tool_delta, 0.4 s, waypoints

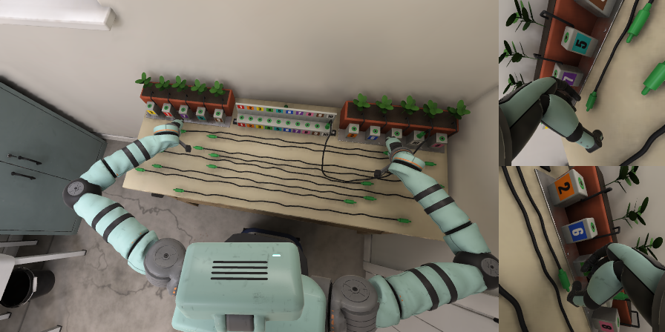R 425 902 302, 37 93 6, -8 -3 100, 10, tips 14 23 91, 14 56 92, 5 37 62. L -389 904 404, -39 92 -3, -17 -11 -98, 39, tips 13 -3 101, 13 -73 98, 5 -36 63. Base. Camera 940, -10 96 28, 99 10 0

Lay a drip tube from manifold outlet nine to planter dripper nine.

R500500500t500499500i500500500m500500500 L498489499507500497478t501484490i502514494m500500500
